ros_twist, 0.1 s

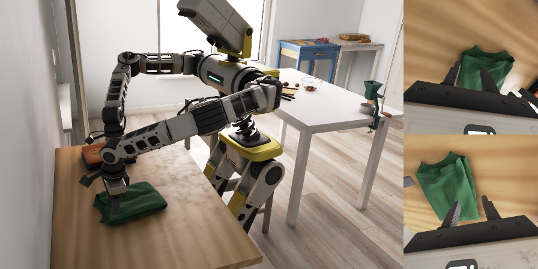R 474 -27 79, 1 22 -98, 5 -97 -22, 50. L 540 140 70, 3 -19 -98, -1 -98 19, 46. Base. Camera 728 1042 710, -44 -80 -41, -88 47 3

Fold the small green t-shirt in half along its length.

right_twist: {linear: {x: 0.109, y: 0.016, z: -0.020}, angular: {x: -0.03, y: -0.03, z: 0.00}}
right_gripper: {position: 0.052}
left_twist: {linear: {x: -0.009, y: 0.009, z: 0.002}, angular: {x: -0.06, y: 0.03, z: 0.08}}
left_gripper: {position: 0.049}
cmd_vel: {linear: {x: 0.000, y: 0.000}, angular: {z: 0.00}}
